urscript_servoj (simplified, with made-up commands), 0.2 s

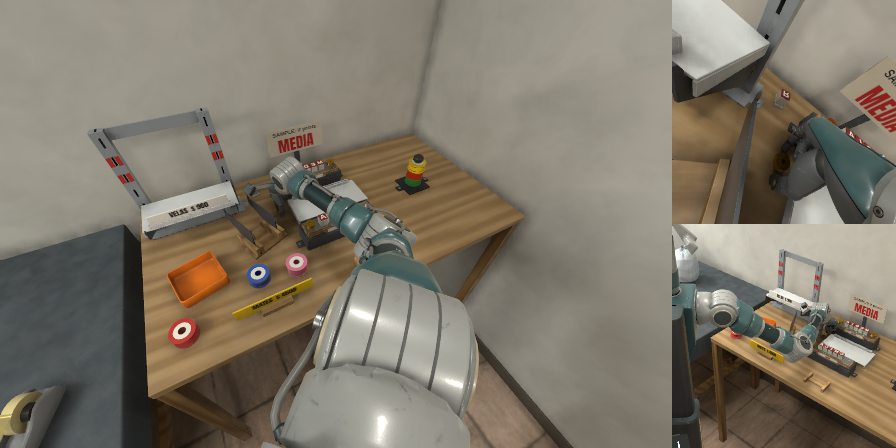R joints 4 52 14 68 36 -56 22, 464 -654 815, 1 1 -100, 72 -70 0, 23, tips 15 20 124, 15 73 125, 7 44 74, -10 40 66, -22 39 60. Torso joints 723. Base. Head -72 47. Camera 77 -82 1445, 22 -65 -73, -95 -32 0
servoj([0.0768, 0.9109, 0.2480, 1.1817, 0.6244, -0.9740, 0.3853])
rq_move(194)
set_thumb([0.015, 0.020, 0.124])
set_index([0.015, 0.073, 0.125])
set_middle([0.007, 0.044, 0.074])
set_ring([-0.010, 0.040, 0.066])
set_little([-0.022, 0.039, 0.060])
set_torso([0.723])
set_base([0.000, 0.000, 0.0000])
set_head([-1.2487, 0.8126])

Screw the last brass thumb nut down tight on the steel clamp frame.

servoj([0.0729, 0.9110, 0.2497, 1.1833, 0.6218, -0.9710, 0.3862])
set_thumb([0.014, 0.021, 0.125])
set_middle([0.006, 0.043, 0.073])
set_little([-0.021, 0.039, 0.060])
set_base([0.000, 0.000, 0.0001])
set_head([-1.2471, 0.8130])
